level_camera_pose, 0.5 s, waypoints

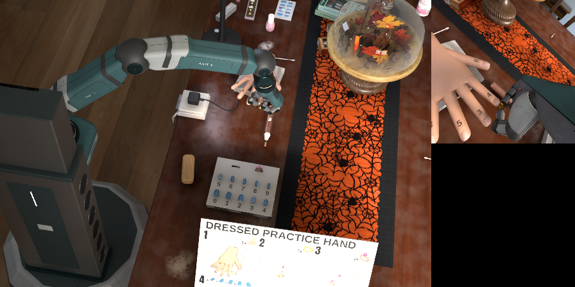R 170 1559 1247, -45 88 14, 87 47 -15, 9, tips 18 29 106, 18 63 107, 6 43 69. Base. Camera 1615, 2 81 58, 100 -2 0
R543890562455588514587547485009t500500500i500500500m500500500 B500500500

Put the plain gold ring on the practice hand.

R543890565455588514587547485007t500501499i500498500
